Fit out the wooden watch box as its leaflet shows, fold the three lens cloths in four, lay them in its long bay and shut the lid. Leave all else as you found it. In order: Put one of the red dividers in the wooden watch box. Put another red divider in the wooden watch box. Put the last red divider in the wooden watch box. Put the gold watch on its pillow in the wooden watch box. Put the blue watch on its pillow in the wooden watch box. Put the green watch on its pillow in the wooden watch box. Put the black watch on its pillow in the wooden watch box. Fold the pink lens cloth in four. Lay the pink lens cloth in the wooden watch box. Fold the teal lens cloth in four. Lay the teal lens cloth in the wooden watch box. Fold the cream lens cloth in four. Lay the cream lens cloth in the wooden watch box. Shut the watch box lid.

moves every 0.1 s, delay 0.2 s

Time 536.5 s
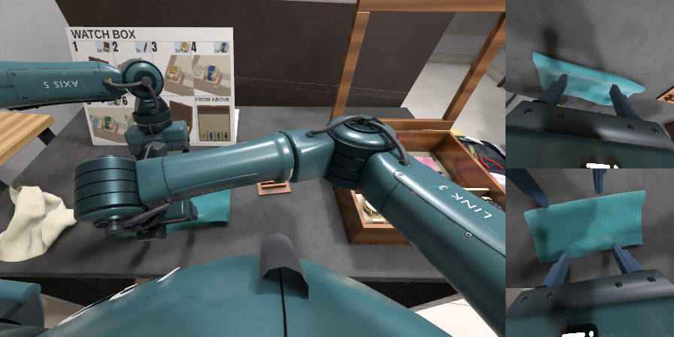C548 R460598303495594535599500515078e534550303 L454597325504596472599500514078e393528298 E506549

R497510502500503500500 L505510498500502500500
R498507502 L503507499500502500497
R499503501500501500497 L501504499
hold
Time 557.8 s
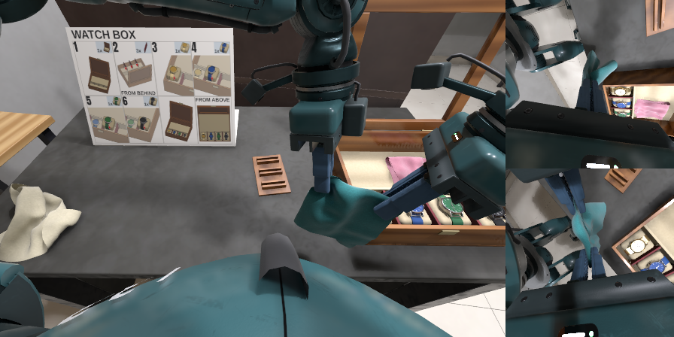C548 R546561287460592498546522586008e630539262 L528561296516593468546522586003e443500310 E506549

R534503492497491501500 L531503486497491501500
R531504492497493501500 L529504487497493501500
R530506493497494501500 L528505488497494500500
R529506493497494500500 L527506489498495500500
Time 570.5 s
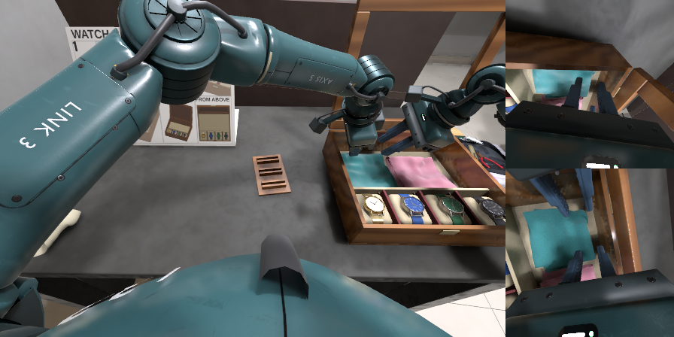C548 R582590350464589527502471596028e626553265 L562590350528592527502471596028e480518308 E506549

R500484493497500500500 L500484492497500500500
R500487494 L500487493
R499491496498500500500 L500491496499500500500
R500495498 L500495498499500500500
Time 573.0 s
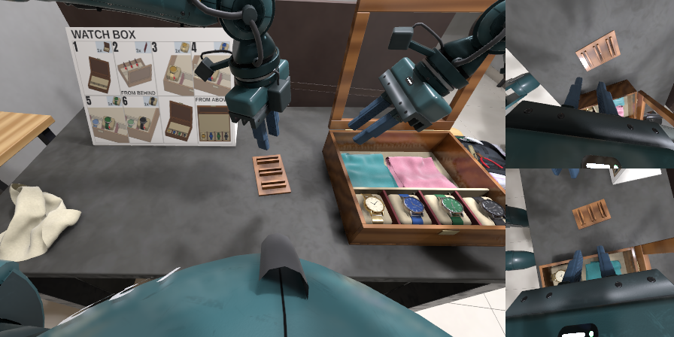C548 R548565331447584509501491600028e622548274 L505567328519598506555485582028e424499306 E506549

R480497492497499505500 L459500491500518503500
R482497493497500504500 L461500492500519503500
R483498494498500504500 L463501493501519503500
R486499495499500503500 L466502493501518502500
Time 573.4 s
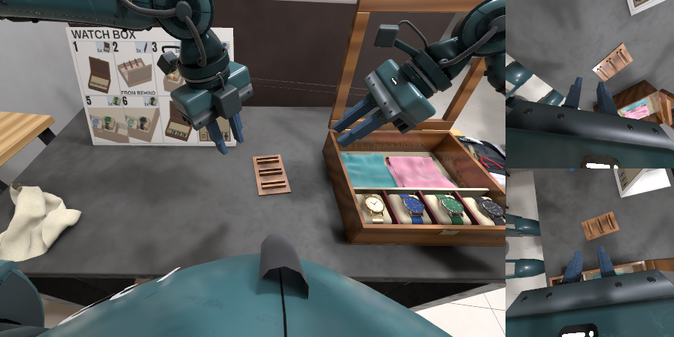C548 R539563328441580503500496600028e619550277 L487567324516599501575487564028e408503301 E506549

R487500496500500503500 L468503493502518502500
R488500497 L469504494502519501500e477509483
R488500496500500502500 L469504494502519501500
R488499496500500503500 L470503494502518501500
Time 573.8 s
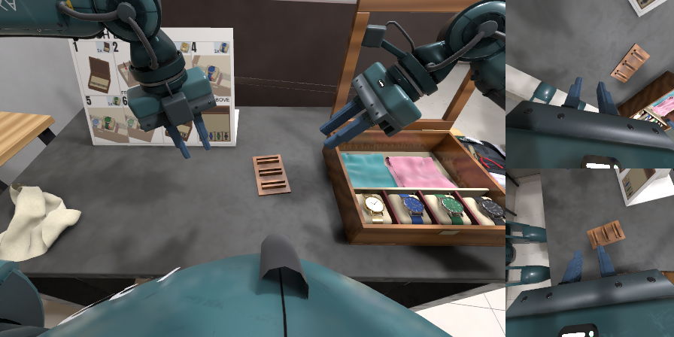C548 R533563325437578502501498600028e618551279 L472567321513599500591488541028e395508294 E506549

R488500496 L470503493502518502500
R488500496500500502500 L469503493502519502500
R488500496500500502500 L469503494502519501500
R488500496500500502500 L469503494502518501500
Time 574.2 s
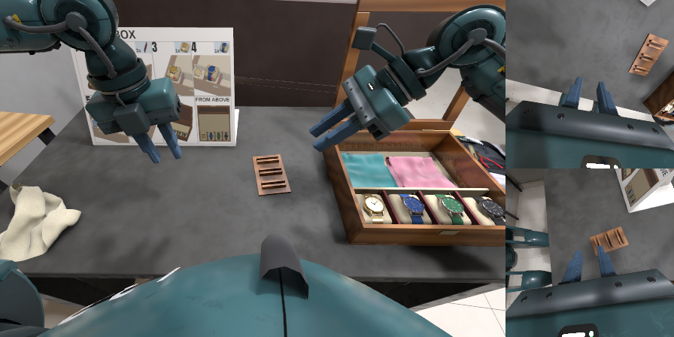C548 R528563324435576502501498600028e617552280 L459569318512599499598489514028e386513286 E506549

R488500496500500502500 L470503494501518501500
R488500496500500503500 L470503494502519501500
R488500496500500503500 L469504494502519502500
R488500496 L469504494502519502500
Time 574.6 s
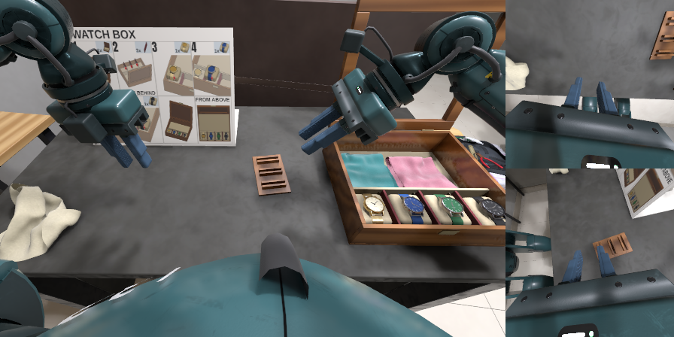C548 R523563322432574502501498600028e615553281 L446570315510599499599490486028e377519276 E506549

R488500496500500502500 L469503494502519501500
R488500496500500502500 L469503494502519501500
R489500496500500502500 L470504494502518501500
R489500497500500502500 L470505494501519501500
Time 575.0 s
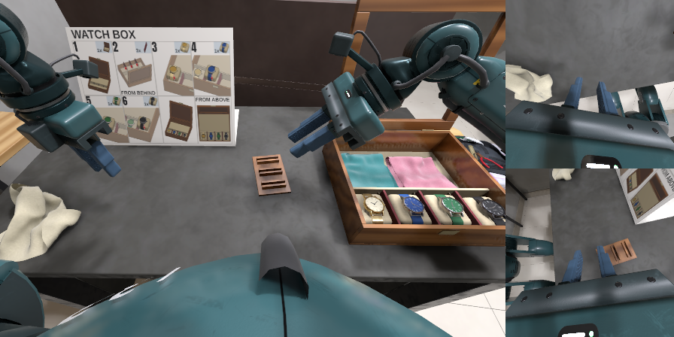C548 R517563320430571502501498600028e613554283 L433572312508600499591492459028e371527265 E506549

R489501498500500502500 L470506494501519501500
R490501498e498499503 L471506494501519501500
R490501498501500502500 L471506494501519501500
R490500498 L471506494501519501500
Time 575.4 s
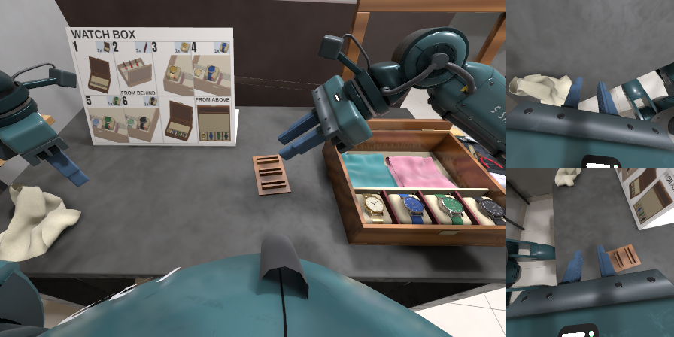C548 R513563319428569502501498600028e611556284 L420574309507600499576494435028e368533254 E506549

R490501498500500501500 L471506495501519501500
R490501498500500501500 L471506495501518501500e500515481
R490501498500500502500 L471507494501518501500e501515483
R490501498 L472507494501519501500e501513483
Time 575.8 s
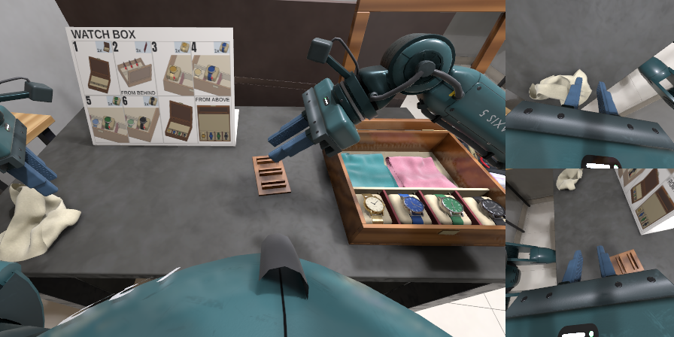C548 R508563318427568502501497600028e610556286 L408576306506600499555496417028e367539244 E506549

R491501498500500501500 L471507494501519501500e502512484
R491500498500500501500 L471506494501519501500e502510484
R491501498500500502500 L474506495501518501500e501502484
R494501499 L484504497500511501500
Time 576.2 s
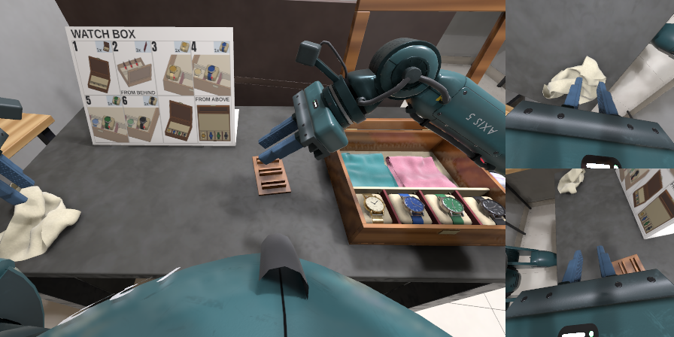C548 R504563317425566502501497600028e608556287 L395579303505600499530497405028e368545236 E506549

L494501499500504501500
hold
hold
R497500499 L491502498501506500500
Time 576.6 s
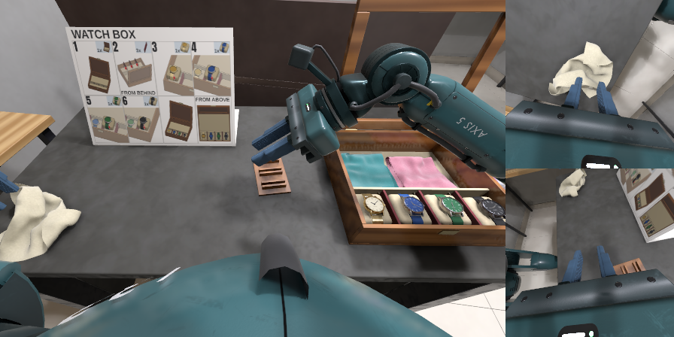C548 R502564317424565502501498600028e606557288 L388581302504600499514498401028e368546232 E506549

R494500499 L482504497501512500500
R493500499500500501500 L481505496500512500500e501499492
R495501499 L487503498500509500500e500496493
R498501499 L493501499
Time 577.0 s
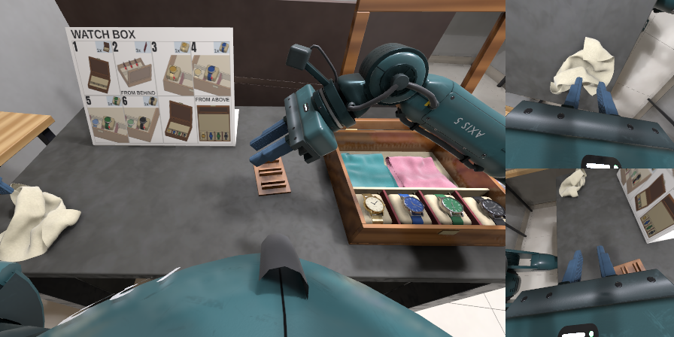C548 R500564316424565502501498600028e606557289 L384582301504600500505499400028e368546230 E506549

hold
hold
hold
L498503498500504499500
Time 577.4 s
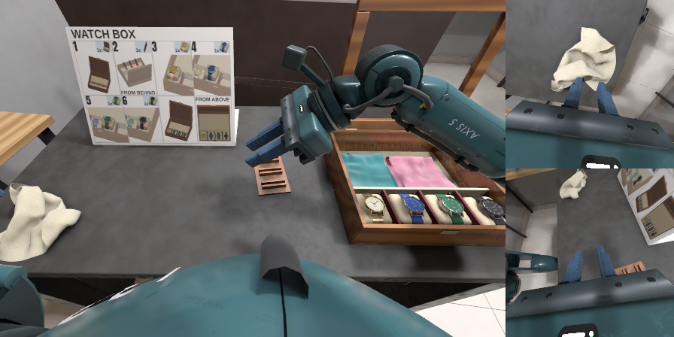C548 R499564316424564502501498600028e605558289 L380582300504600499497499400028e369545229 E506549

L495506497499507498500
L492508495498510496500
L490509494498513495500
L488511493498515494500
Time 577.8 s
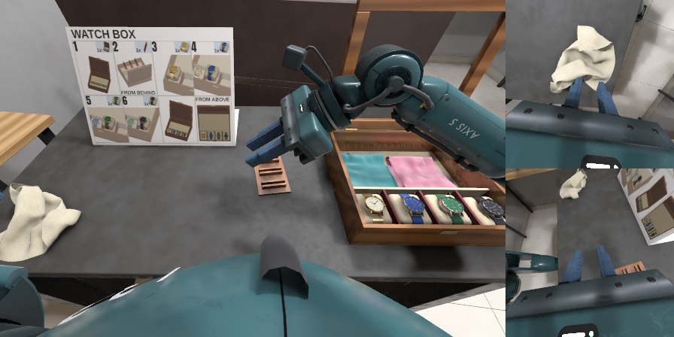C548 R499564316424564502501498600028e605558289 L379584299506600498490499400028e369545228 E506549

L488511493497515494500
L489511493497514495500e499493499
L490511493498514495500
L491511493498513495500
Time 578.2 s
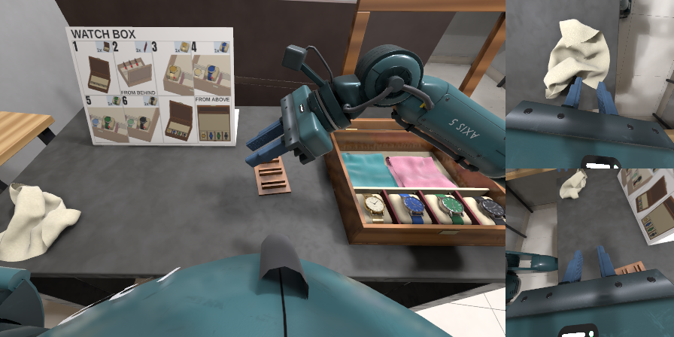C548 R499564316424564502501498600028e605558289 L374588296514599492469497405028e369545227 E506549

L491511495498511495500
L493512496498510496500
L495513496499509497500
L496513496499508497500
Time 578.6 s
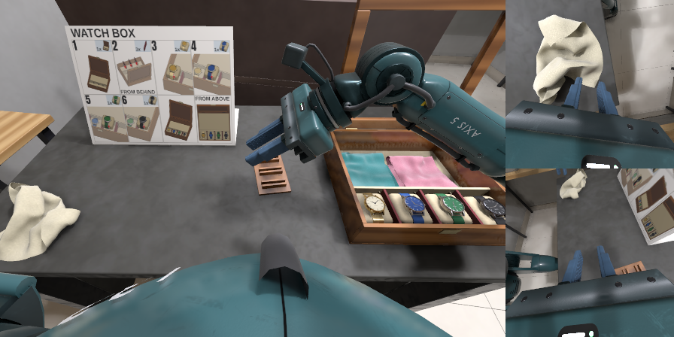C548 R499563316424564502501498600028e605557289 L370593294520597486452497412028e369543227 E506549

L496513496499507497500
L497513497499506497500
L497511497499505497500
L498509498499504498500
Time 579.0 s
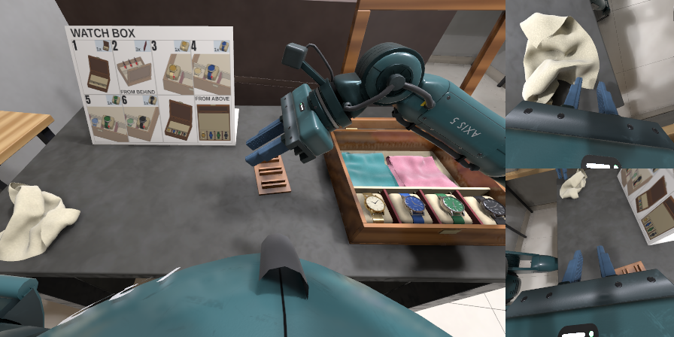C548 R499563316424564502501498600028e605557289 L369598292522596483442499419028e368542228 E506549

L498506499500503499500
L499503499500502499500
hold
hold
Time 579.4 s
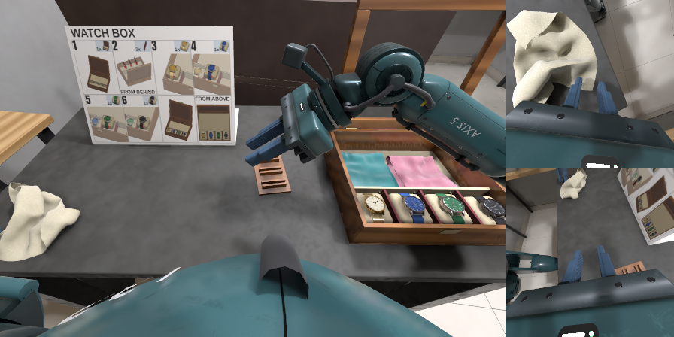C548 R499563316424564502501498600028e605557289 L368602291524595481438500422028e368542229 E506549

hold
L500501501
L501503501
L501505501
L501505501
L500505501
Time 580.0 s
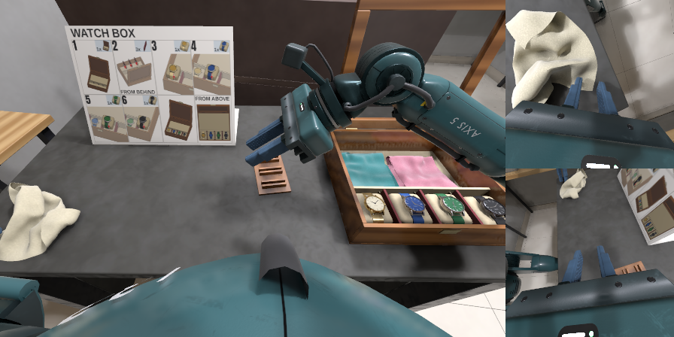C548 R499563316424564502501498600028e605557289 L368602291524595480437500422028e368541229 E506549

L500505500
L500505499
L500505500
L500506500
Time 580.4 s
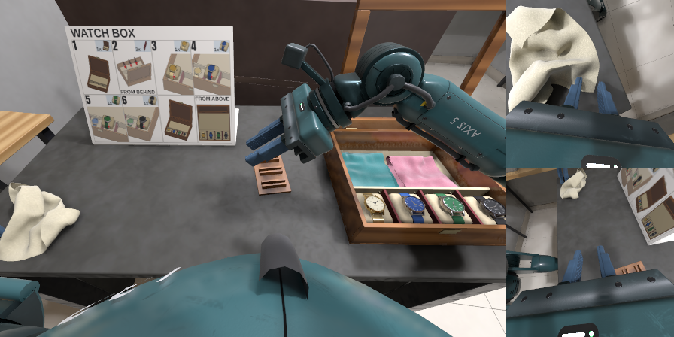C548 R499563316424564502501498600028e605557289 L368605292525595480437500422028e368541230 E506549

L500500500
hold
hold
hold
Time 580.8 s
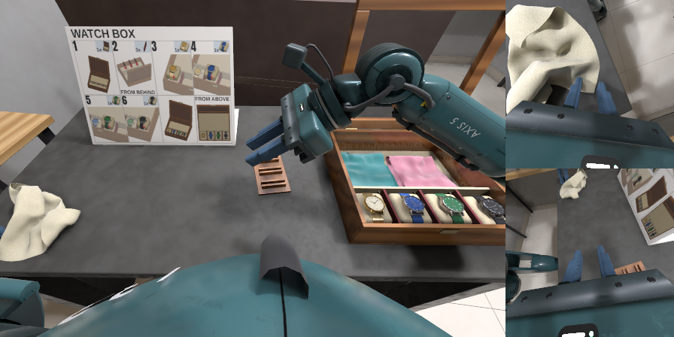C548 R499563316424564502501498600028e605557289 L368605292525595480437500422028e368541230 E506549

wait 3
L500502500
hold
L501502499
hold
L500503499
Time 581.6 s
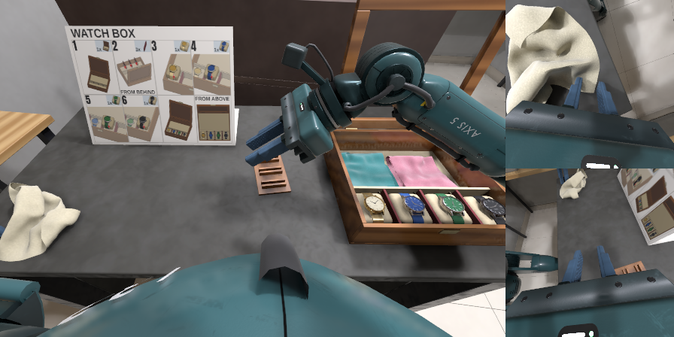C548 R499563316424564502501498600028e605557289 L368605292524595480437500422028e368541230 E506549

L500503499500500500494
hold
hold
L499503499499500500497
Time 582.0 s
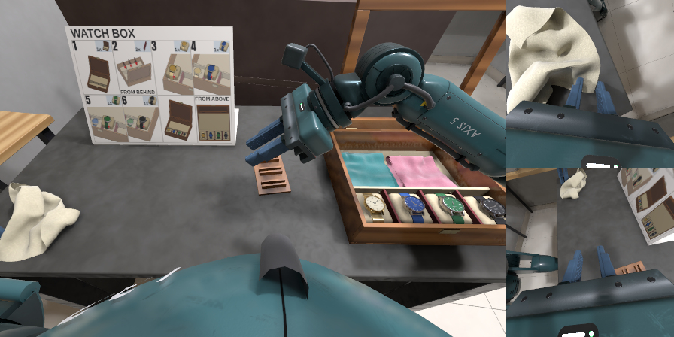C548 R499563316424564502501498600028e605557289 L368605292525595481437501422022e368541229 E506549

hold
hold
L500503499499500501493
hold
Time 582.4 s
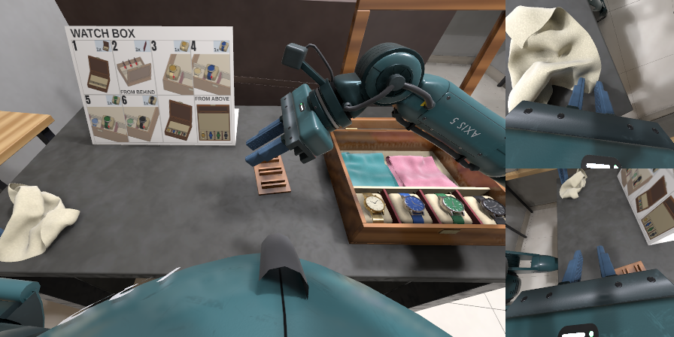C548 R499563316424564502501498600028e605557289 L368605292525595481437501422019e368541230 E506549

hold
hold
L499503498499500500495
hold
L499503499500500500503
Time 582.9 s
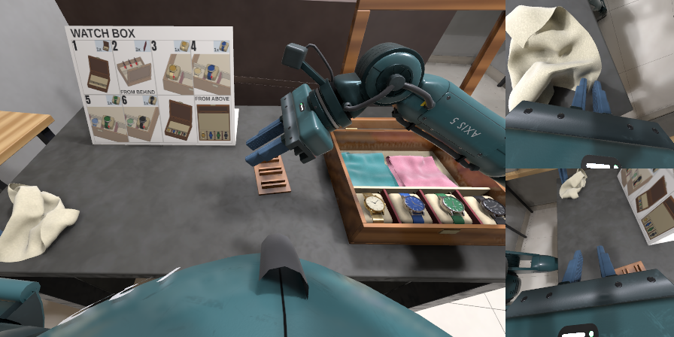C548 R499563316424564502501498600028e605557289 L368605292524595481437500422012e368541230 E506549

hold
L500503499500500500495
hold
hold
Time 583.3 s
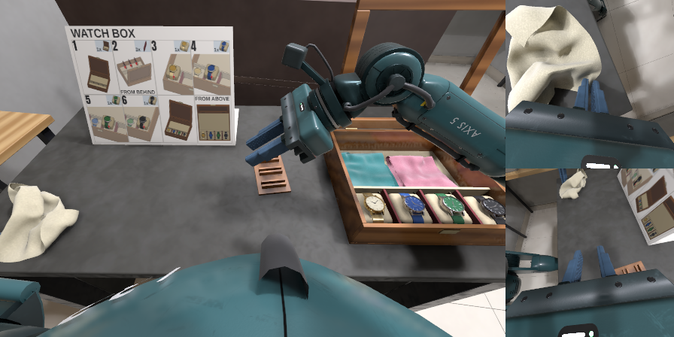C548 R499563316424564502501498600028e605557289 L368605292524595481437500422007e368541230 E506549

hold
hold
hold
L500499500500499501500
L501494500
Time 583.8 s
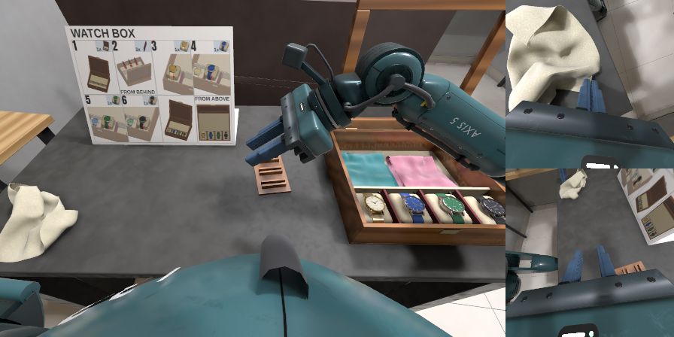C548 R499563316424564502501498600028e605557289 L368605292524595481437500422002e368541230 E506549

L502487502501498502500
L503482503501498503500
L504480503501497503500
L505480504502497502500
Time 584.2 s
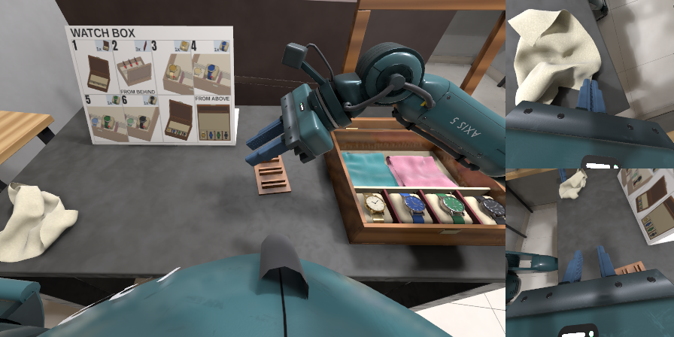C548 R499563316424564502501498600028e605557289 L369601292522596482439500421002e368541229 E506549

L508478504502496503500
L511476505502495504500
L515474506503494504500
L518472507503494504500e500504503
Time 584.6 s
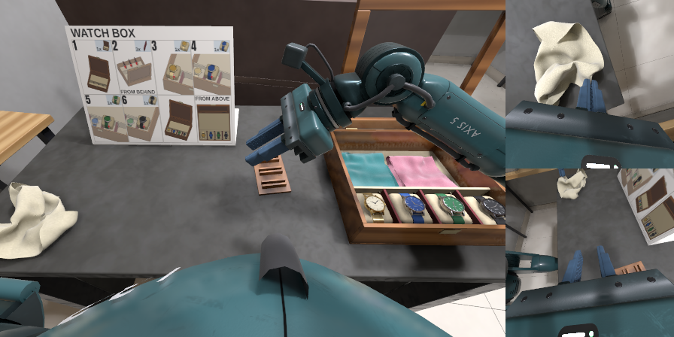C548 R499563316424564502501498600028e605557289 L372592294518597486443499418002e368541227 E506549

L520471507503493505500e499500505
L520471508503493505500e498493506
L521471507502493504500
L521470508502492504500
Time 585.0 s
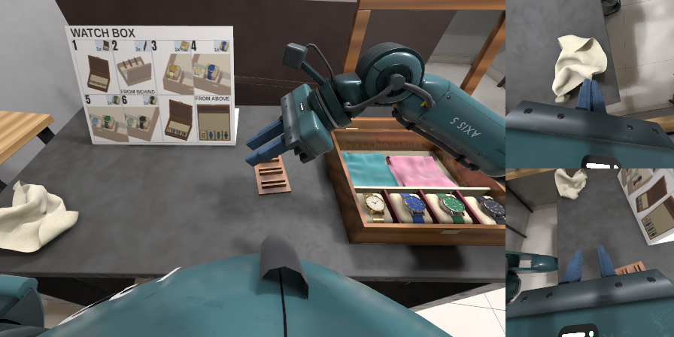C548 R499563316424564502501498600028e605557289 L379580297512599492452499413002e368541228 E506549

L522471507502492504500
L523471507502493504500
L524471508501493503500
L523472508501493501500
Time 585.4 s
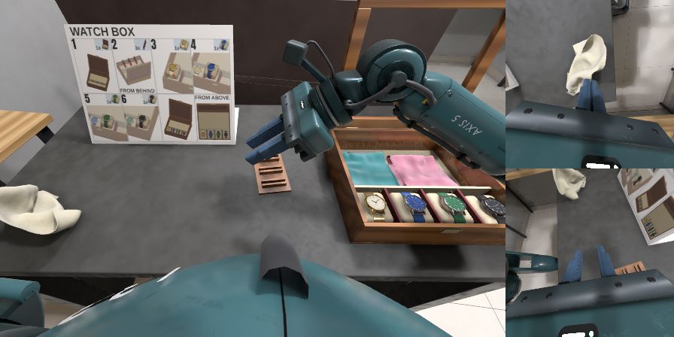C548 R499562316424564502501498600028e605557289 L389566300506600496462499408002e367538234 E506549

L517480505500495500500e500492518
L511487503500497500500e500492510
Re502498499 L508491502500498500500e500491506
L508492502500497500500e501492505
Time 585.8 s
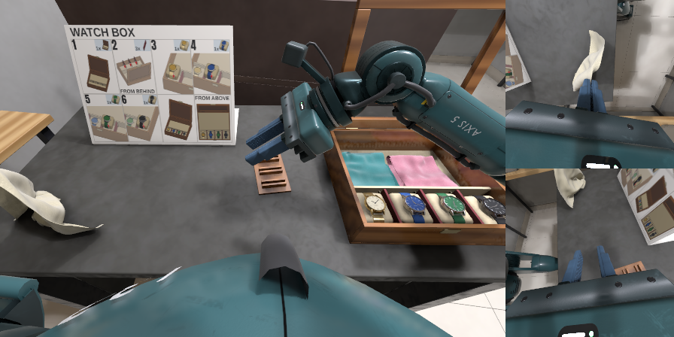C548 R499563316424564502501498600028e605558289 L397557303504600498470499405002e367536243 E506549

Re500499501 L508493502e501492506
L508492503500498500500e502493506
Re500500501 L508492502500498500500e501493506
L507491502500498500500e502493505
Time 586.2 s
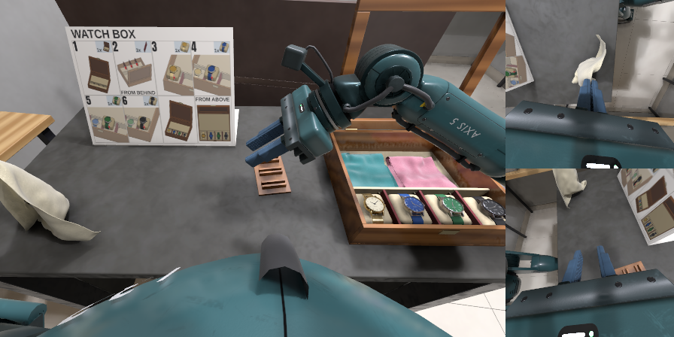C548 R499564316424565502501498600028e605557289 L400554304504600498473499404002e367532245 E506549

Re499503500 L506492502500498500500e502493503
L506493502500498499500e502492503
L506493502500498499500e502492503
L506492502500498500500e502488503
